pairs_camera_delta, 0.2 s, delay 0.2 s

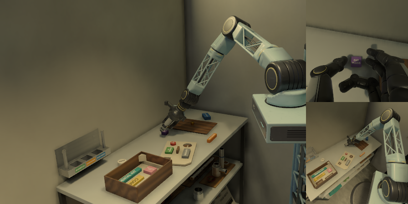R 81 156 2033, -50 66 56, 48 -33 81, 51, tips 0 -39 176, 30 35 178, 0 35 178, -30 -25 119. Camera 838, -6 -95 -31

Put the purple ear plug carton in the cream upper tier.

position x=+0 y=+10 z=+4 grip=-2 thumb thumb_x=+0 thumb_y=+2 thumb_z=+0 index index_x=+0 index_y=-1 index_z=+0 middle middle_x=+0 middle_y=+0 middle_z=+0 ring ring_x=+0 ring_y=+0 ring_z=+1
